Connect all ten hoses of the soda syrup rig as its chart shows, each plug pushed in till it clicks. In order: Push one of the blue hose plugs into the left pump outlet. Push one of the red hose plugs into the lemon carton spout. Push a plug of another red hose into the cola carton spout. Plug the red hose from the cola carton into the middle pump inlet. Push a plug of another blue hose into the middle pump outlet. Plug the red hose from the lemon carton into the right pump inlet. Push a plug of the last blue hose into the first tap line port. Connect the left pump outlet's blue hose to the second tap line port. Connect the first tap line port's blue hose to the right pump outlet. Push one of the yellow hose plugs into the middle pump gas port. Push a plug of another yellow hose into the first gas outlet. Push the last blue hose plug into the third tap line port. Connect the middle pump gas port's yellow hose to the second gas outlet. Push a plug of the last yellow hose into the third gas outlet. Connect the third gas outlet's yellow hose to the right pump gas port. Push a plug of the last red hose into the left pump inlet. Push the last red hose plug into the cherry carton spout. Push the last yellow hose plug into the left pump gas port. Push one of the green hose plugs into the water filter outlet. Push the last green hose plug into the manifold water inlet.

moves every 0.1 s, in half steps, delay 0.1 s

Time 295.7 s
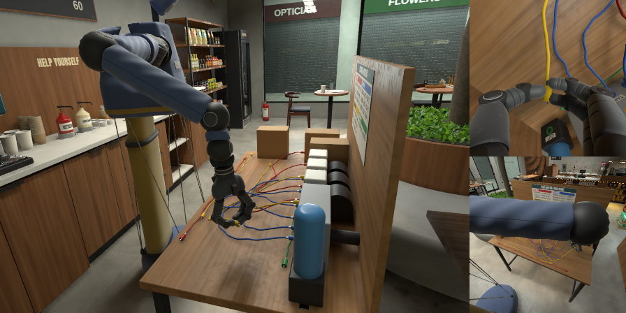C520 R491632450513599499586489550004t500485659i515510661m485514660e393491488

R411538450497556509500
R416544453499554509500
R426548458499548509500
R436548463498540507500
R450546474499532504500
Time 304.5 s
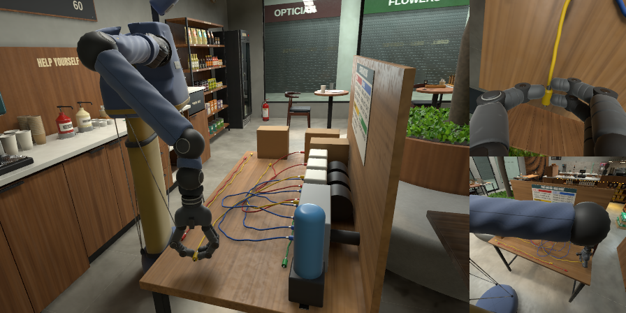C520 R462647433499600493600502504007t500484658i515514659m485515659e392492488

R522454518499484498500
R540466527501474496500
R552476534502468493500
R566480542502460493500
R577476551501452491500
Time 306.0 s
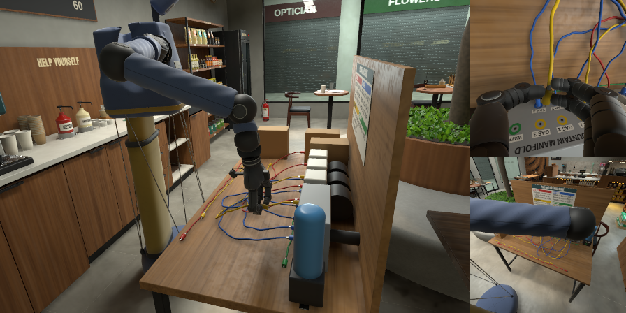C520 R518626468516598515532480593007t500484658i515514659m485515659e406501489

R563508527504476499500
R561526514504484499500
R552536507502492499500
R543534503
R528524502
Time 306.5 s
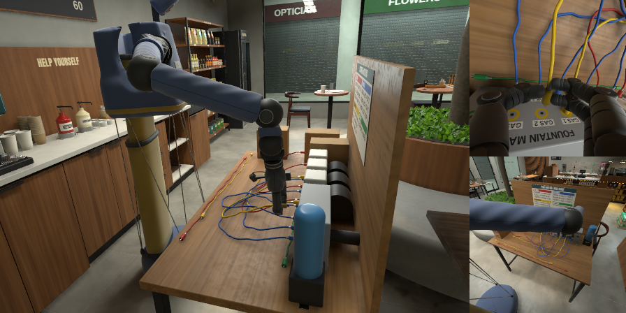C520 R534632473513597521516477596007t500484658i515513659m485515659e425510493

R515512502
R504504501
hold
hold
hold
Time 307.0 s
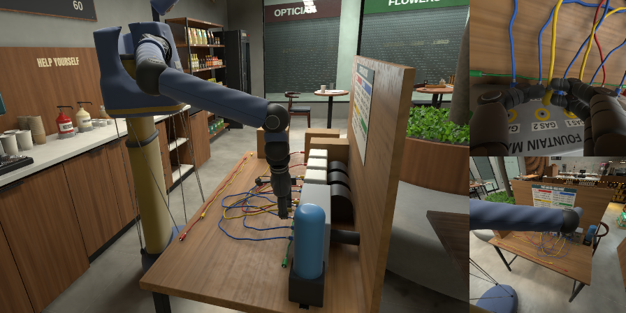C520 R537635472514597521516477596007t500484658i515513659m485515659e430514495

R503496501t500515491i500488494m500487493
R506496498t500518488i500485492m500484491
R511494496t500519488
R513494494m500483491
R516496497498500501500
R513496496t500516490i500487494m500486493
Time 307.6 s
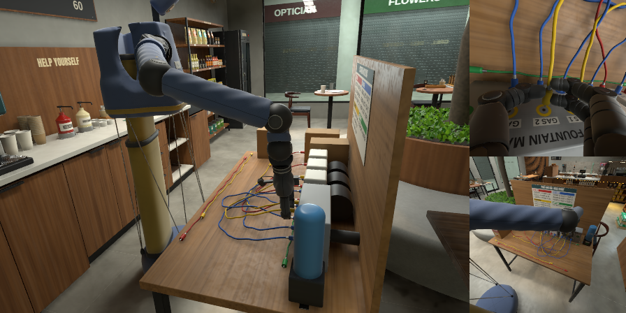C520 R540635471514597521516477596006t500486658i515513659m485514659e433515496

R512496498t500513492i500489495m500488494
R511494496
R518496497t500515491i500488494m500486494
R522496497t500517489i500487493m500484492
R524496497t500519488i500485492m500482491
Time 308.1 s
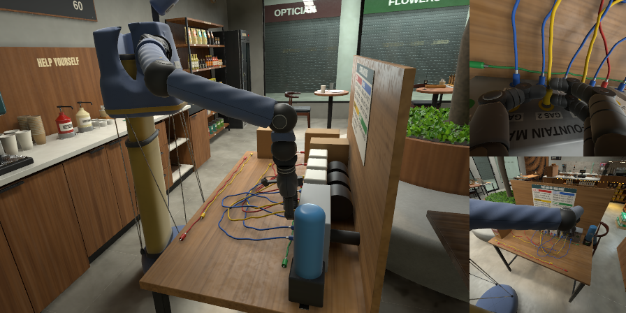C520 R542635470513597520516478596005t500486658i515511659m485514659e437516498

R524496497t500519487
hold
Rt500519487i500484491
hold
hold
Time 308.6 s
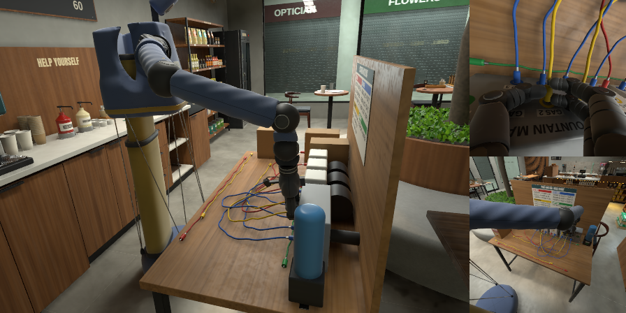C520 R544635469513597520516478596004t500487658i515512660m485515660e440517499

R517496501500504500500
R515496502
R513496502501506502500
R509494501501508502500
R507494502501510502500
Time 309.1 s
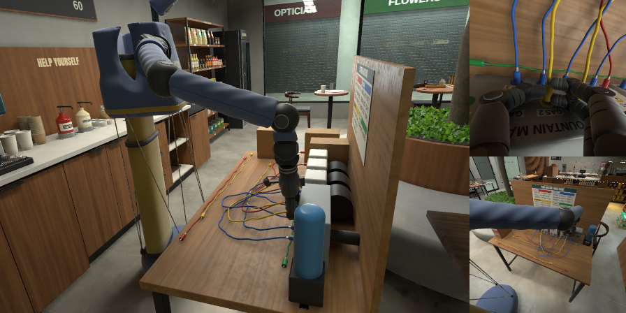C520 R544635469513597519518478596004t500486658i515512660m485515660e439517499

R505494503501510502500
R511492501
R516492499
R520494498502502499500
R522494495
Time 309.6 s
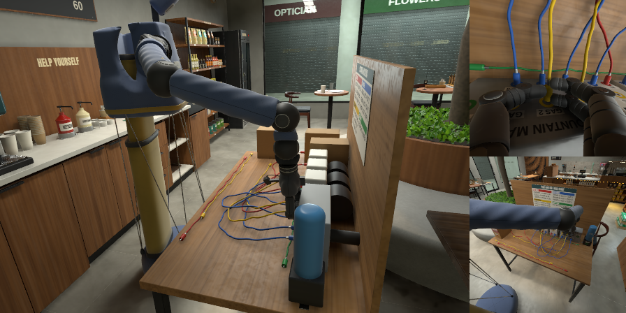C520 R544634470513597519524478595004t500487659i515512660m485515660e439516499

R522494495
hold
hold
hold
R514494498t500517488i500486491m500483491
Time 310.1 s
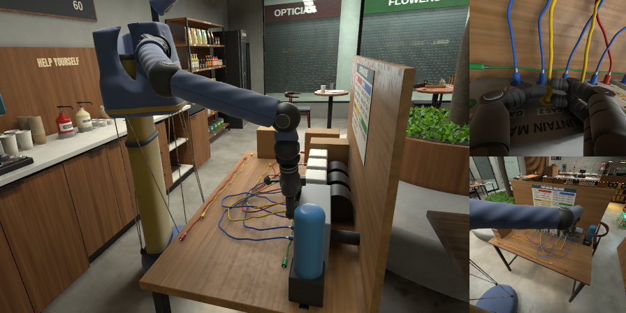C520 R544634469513597520524478595004t500487659i515512660m485515660e440517499

R508494500t500506495i500496496m500493496
R504494501t500493500i500507499m500504499
R501494502t500489500i500511500m500508500
R501494504t500487501i500512501m500509500
Rt500492501i500509502m500509501
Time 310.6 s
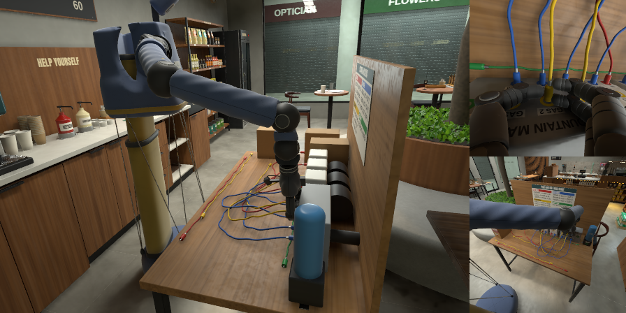C520 R544634469513597519524478594017t500479658i515519659m485518659e439517499

Rt500498500i500503500m500508501
Rm500507502
Ri500499500
hold
Rt500503500i500496500m500499501
R499496504499500498500t500503499i500499499m500499499
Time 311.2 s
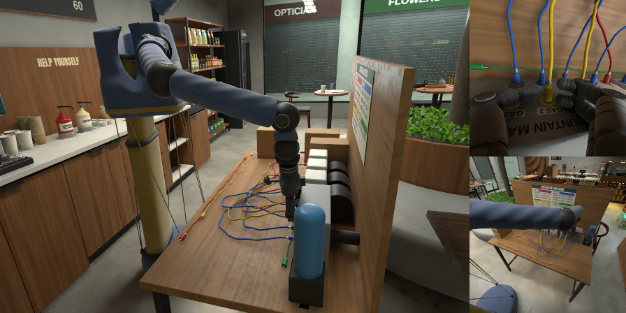C520 R544634469513597520524478594027t500475658i515524660m485525660e438516498

R499496504499500496500t500509496i500494497m500493497
R497498503498498494500t500515493i500489495m500488495
R495500504498498492500t500516492i500487494m500486494
R493500504497496490500t500510495i500491497m500489496
R492500509498496492500t500492504i500506504m500504504
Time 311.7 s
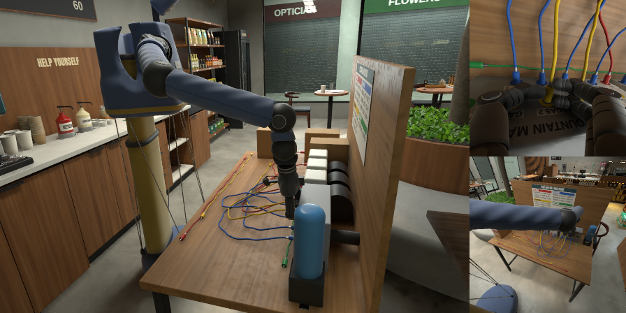C520 R544634469517597519522478595008t500485655i515515656m485517657e434516497

R492500509498496492500t500490504i500508505
R492500509498496492500t500489504i500509505m500506504
R493498504498496492500t500494502i500503501m500503501
R495496504498498492500t500501500m500501500
Rt500503499i500498499m500499499
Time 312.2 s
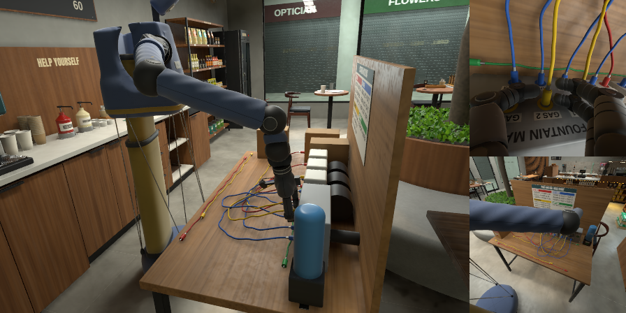C520 R543635470522596517517479596024t500475660i515522661m485521661e428514495

hold
hold
R499496503
Rt500504500i500496500m500496500
Ri500495500m500495500
Rt500504500i500495500
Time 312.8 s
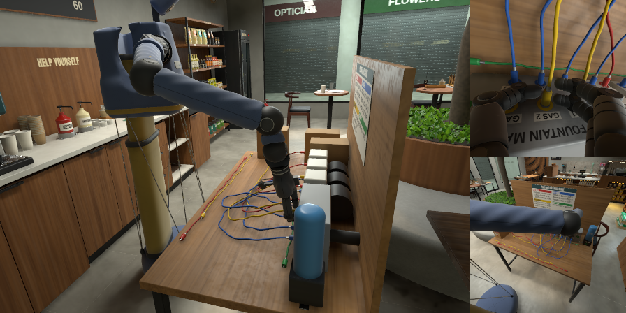C520 R543635470524596517517479596018t500479659i515520660m485520660e426514494

Rt500504500i500495500m500495500
Rt500498500i500495500m500500501
Ri500495500m500501500
Ri500494499m500501499
Ri500494499
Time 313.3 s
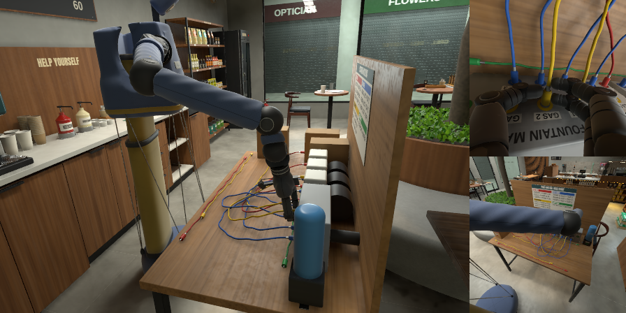C520 R543635471524596517517479596012t500480659i515513661m485516661e426514494

Ri500494499
Rt500505498i500497498m500497499
Rt500508497i500495497m500494498
Rt500511495i500493495m500492497
Rt500512494i500491495m500492497
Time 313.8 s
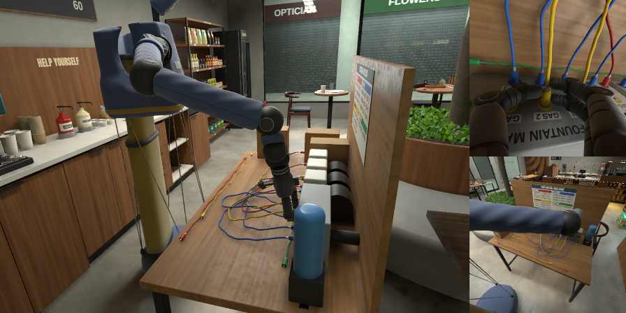C520 R543635470524596517517479596010t500481659i515510661m485515659e426514494

Rt500510496i500492496m500494498
Rt500508496i500493497m500495498
hold
hold
R499496503501500502500t500512493i500489494m500491496
Rt500515492i500487493m500489495
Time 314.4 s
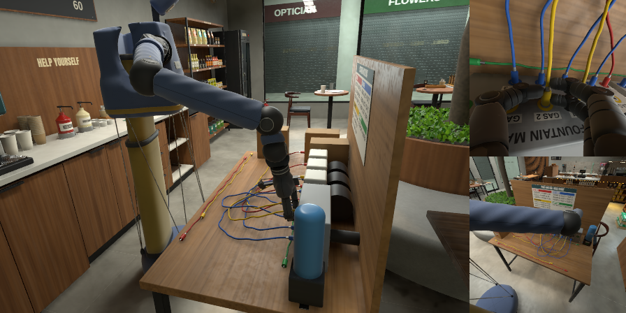C520 R543635470524596517517479596008t500482659i515511661m485514659e426514494

R499496504501502504500
R499494504502504508500t500517490i500485491m500487493
R501494504502504508500t500519488i500484490m500486492
R503496503502504508500t500521487i500482489m500484491
R506496500
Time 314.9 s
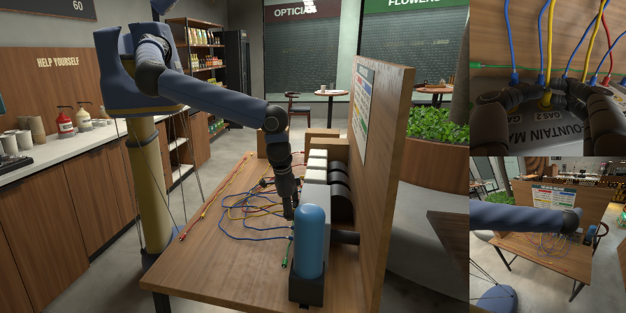C520 R543635471520596518521478595007t500483658i515510660m485514659e429515495

R514496498m500484492
R516496497501500502500
R516496497
hold
hold
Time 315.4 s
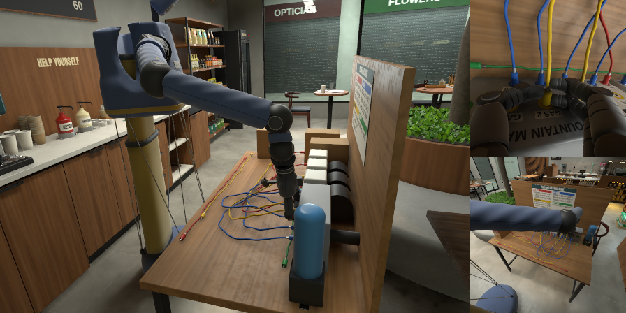C520 R544635470518597519522477595006t500484658i515511660m485514659e434516497

hold
R510496499t500517489i500484490m500486492
R506496500t500508495i500495496m500495497
R503496501t500496500i500508499m500505500
R501496504t500492501i500512500m500509501
R499496504t500491501i500513500m500509501
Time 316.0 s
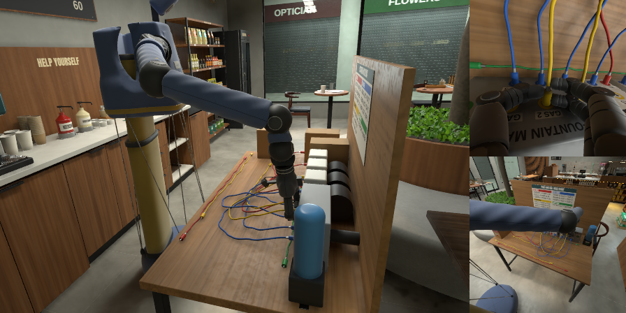C520 R544635470519597518522478595009t500483658i515513660m485516659e433516497

Rt500492501i500508500m500509501
Rt500498500i500503500m500507501
hold
Ri500499500m500502501
Rm500498500
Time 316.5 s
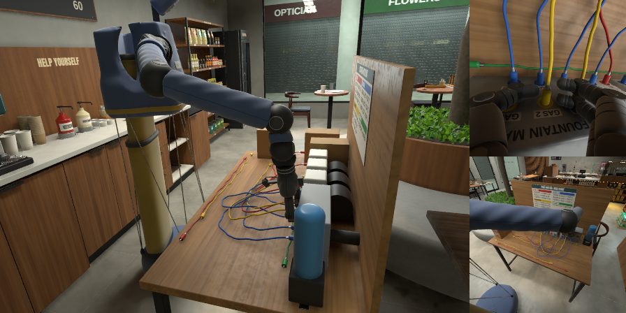C520 R544635471518597519522477595029t500474659i515524660m485526660e433516497

Rm500497500
hold
R496492501t500504500i500497500m500495500
R494486502t500504498i500496498m500497498
R487474500t500502500i500497500m500497500
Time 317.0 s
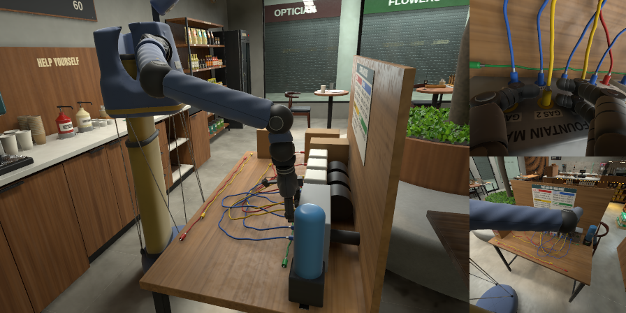C520 R544635470518597519522477595025t500475658i515523660m485524660e433516497

R479462500t500504498i500496498m500496498
R465454502t500510495i500492496m500491496
R446450508t500501500i500499500m500499500
R431454515500504500500t500497502i500503502m500502502
R425466521498512501500t500494504
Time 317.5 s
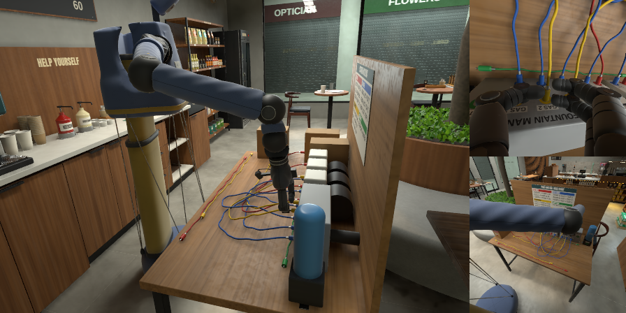C520 R537626470518597518522478595009t500484655i515515657m485516657e423510493

R425482528499520503500
R427500535499528503500i500501501
R423514543497536505500
R414520552495542506500
R405522557495548506500
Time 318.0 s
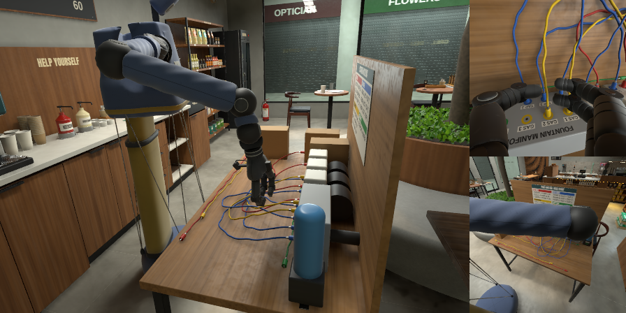C520 R518624477519598511542482589019t500478659i515520660m485520660e403498489

R398522561496552508500
R396524562496554508500
R396526562497556509500e463476501
R395528560497556509500e469486501
R398526561499554511500
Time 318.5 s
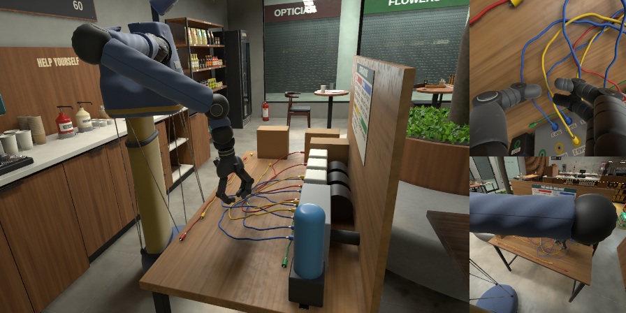C520 R492631491515599498578489561020t500478659i515520660m485520660e388486489

R399524559499552511500
R404526555501550510500
R415520550500544508500
R427516542500538508500
R442516535502530508500
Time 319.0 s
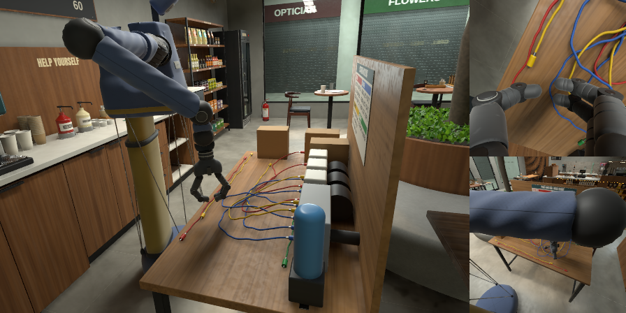C520 R467638505505600493598497520020t500478659i515520660m485520660e383482489

R458520526502522506500
R472528517501514504500
R485538511501508502500
R493536504
R497526503
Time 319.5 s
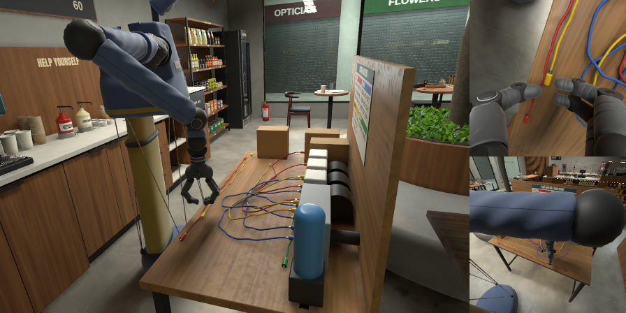C520 R457645510499600493600501501020t500478659i515520660m485520660e384484489

R499514503
hold
hold
hold
R498502501
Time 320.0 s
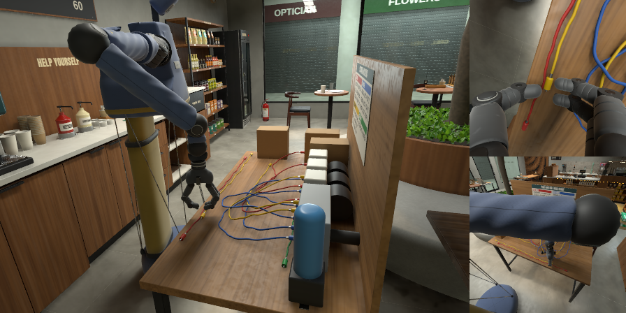C520 R457650510499600493600501501020t500478659i515520660m485520660e386486489

R497512499
R497524499500502500500
R499532496
R499532498
R502524499
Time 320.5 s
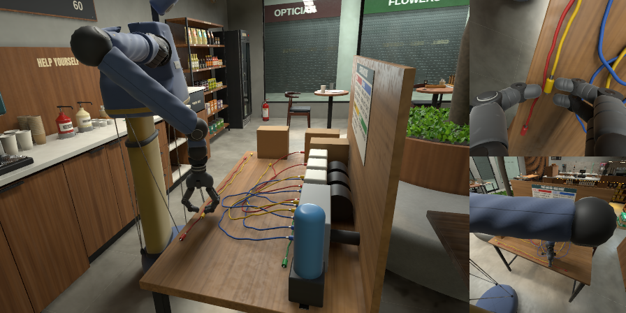C520 R457655510499600493600501500020t500478659i515520660m485520660e388489489

R508512500500496500500
R515502500500492500500
R520498498499490498500
R522498497499490498500
R515504502500492500500
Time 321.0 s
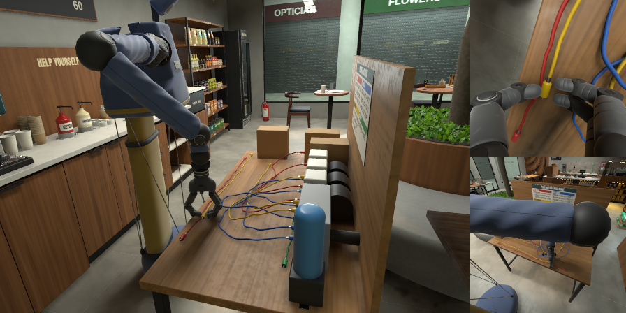C520 R460659509499600493600501505020t500478659i515520660m485520660e391492489

R507508508500494500500
R502512514
R501514516
hold
hold
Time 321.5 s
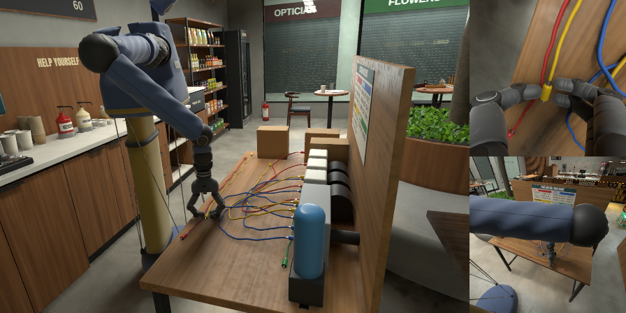C520 R462660509499600493600501509018t500479656i515520660m485520660e393494489

Rt500499504
Rt500499505
Rt500497504i500497501m500496500
Rt500497503i500496501m500495500
Ri500495500
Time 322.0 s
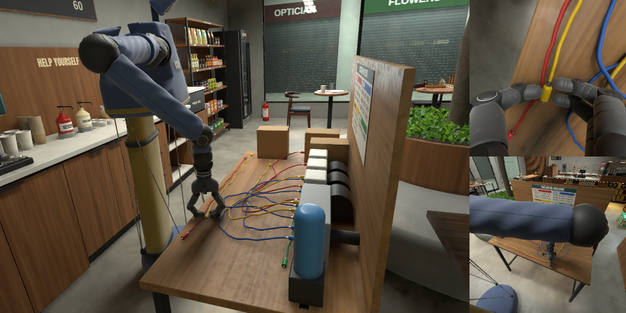C520 R462660510499600493600501509018t500479656i515519660m485519660e393494489

Ri500495500m500495500
R499510509i500496500m500495500
Ri500496501m500495500
Ri500496501m500495500
Ri500499501m500495500
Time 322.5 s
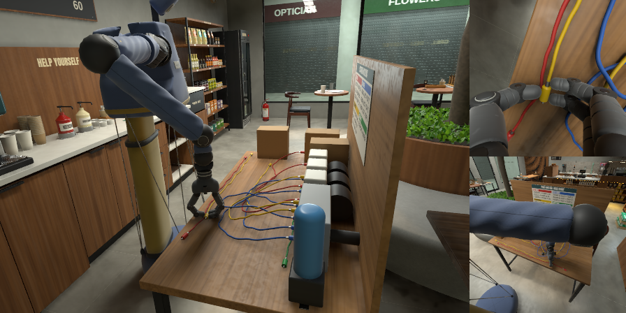C520 R462660510499600493600501509012t500478655i515513659m485512660e393494489

Rt500501502i500499500m500499499
Rt500506500i500496498m500496497
Rt500510498i500492496m500493495
Rt500510498m500492496
R499508509
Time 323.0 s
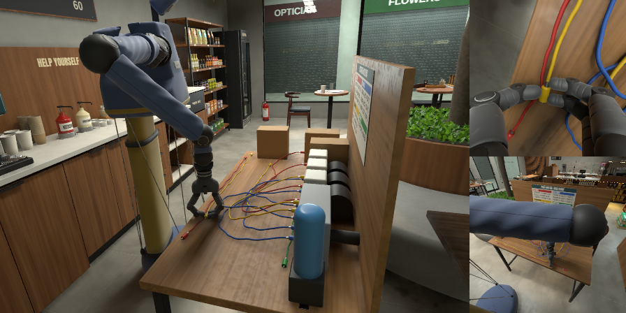C520 R462660510499600493600501509009t500479655i515511659m485509659e393494489

R499504509i500493497m500492497
R499500509t500510498i500493497
R499488509i500493497m500492497
R498478507t500511497i500493497
R497468505i500492497m500490496
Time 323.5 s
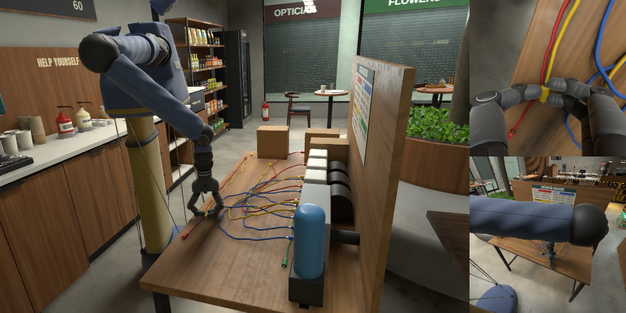C520 R463659510499600494600501509006t500480657i515509659m485509659e393494489

R497466503t500511495i500491496
R497472503m500489495
R499482503t500512494
R498490501
hold
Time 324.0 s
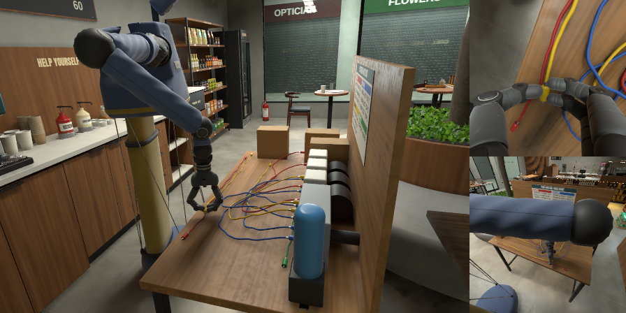C520 R462653511500600493600501509005t500481659i515508659m485508661e390490489

hold
hold
hold
R499490503
R499480503
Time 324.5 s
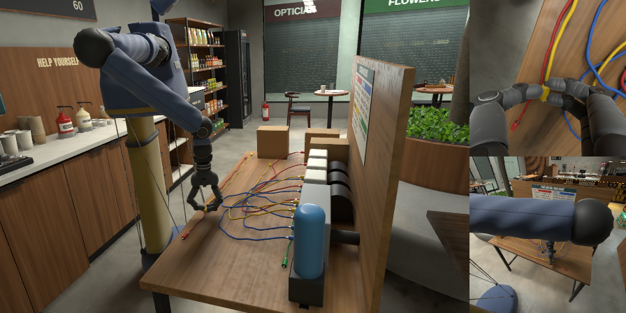C520 R462652510500600493600501509005t500481659i515508659m485509661e390490489

R499466503
R499458503
R503462503500504500500i500491496m500488494
R508474504500508500500
R514498506500514500500
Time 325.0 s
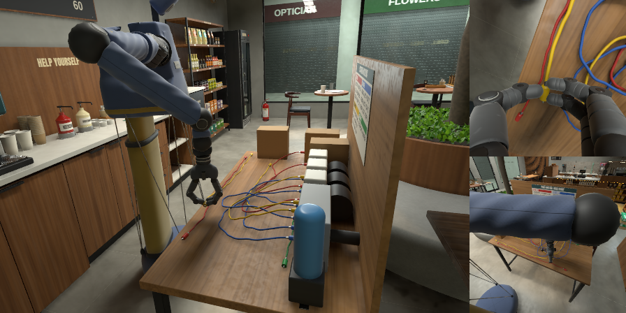C520 R463644511500600493600501507005t500481659i515507660m485508661e387486489

R517520507498518501500
R519540507498520501500
R517548507500518500500
R510546505499512498500
R503536503
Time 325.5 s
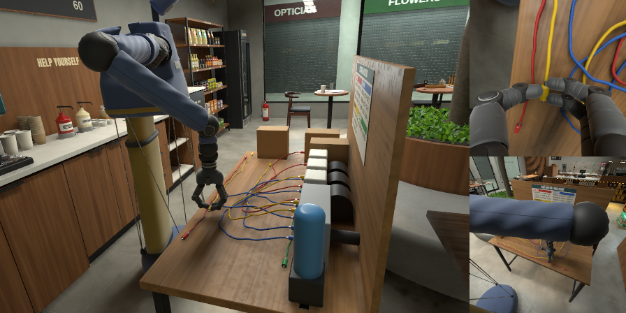C520 R468653512498600493600501492005t500481659i515507660m485508661e393492488

R497526503
R497518503
hold
R501500502
hold
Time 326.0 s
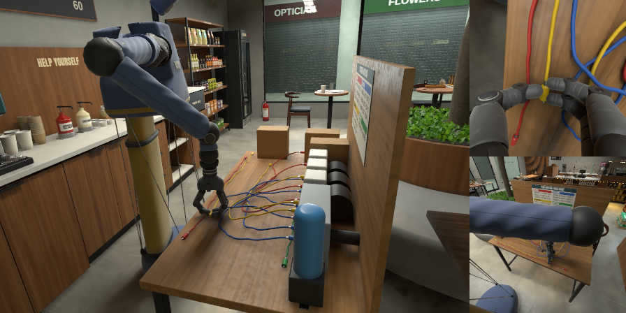C520 R467659512499600493600501491005t500481659i515507660m485508661e396497489

hold
Rt500513493i500491495
Rt500509495i500497497m500495495
Rt500501499i500508500m500506498
Rt500495501i500515501m500514499
Rt500493501i500516500m500515499
Rt500494500i500511500
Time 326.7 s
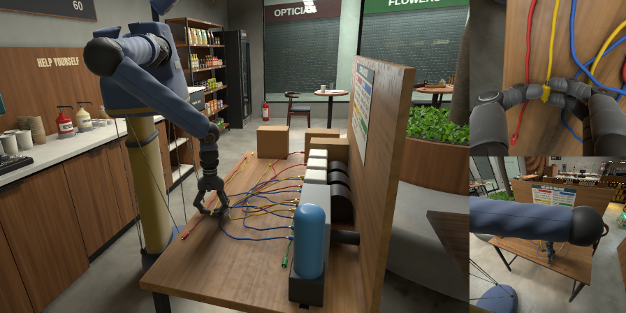C520 R468659512499600493600500491010t500481659i515513660m485514660e396497489

Ri500505500m500505500
Rt500500499i500501500
Rm500499501
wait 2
R499490503t500501500m500499500
R499482503t500505498i500497499m500497498
